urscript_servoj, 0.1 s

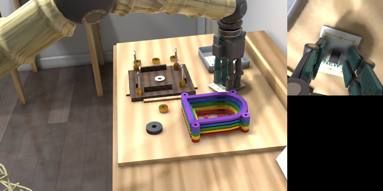R joints 128 28 30 76 -45 -68 15, 888 -320 41, -1 -1 -100, 10 -100 1, 42. Torso joints 480. Camera 277 -1131 640, 32 78 -54, 90 -42 -8
servoj([2.2421, 0.4912, 0.5258, 1.3338, -0.7811, -1.1820, 0.2573])
rq_move(159)
set_torso([0.480])

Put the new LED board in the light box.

servoj([2.2428, 0.4923, 0.5252, 1.3361, -0.7813, -1.1808, 0.2577])
rq_move(251)
